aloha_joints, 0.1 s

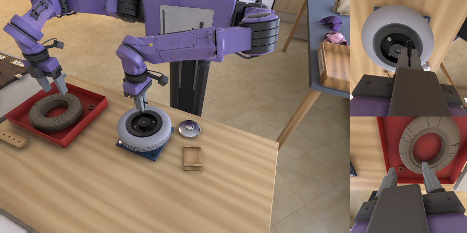R joints 126 86 58 112 -49 -113 62, 430 -420 171, 0 0 -100, 0 -100 0, 56. L joints 104 2 77 88 -47 -94 8, 417 -98 144, 0 0 -100, -97 23 1, 8. Torso joints 713. Base. Camera 888 120 637, -67 -13 -73, -21 98 2
[1.818, 0.029, 1.346, 1.544, -0.817, -1.639, 0.147, 0.09, 2.192, 1.509, 1.020, 1.953, -0.861, -1.980, 1.084, 0.60, 0.713, 0.000, 0.000, 0.000]

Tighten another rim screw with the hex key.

[1.689, 0.047, 1.466, 1.537, -0.900, -1.777, -0.490, 0.00, 2.192, 1.509, 1.020, 1.953, -0.861, -1.980, 1.085, 0.60, 0.713, 0.000, 0.000, 0.000]
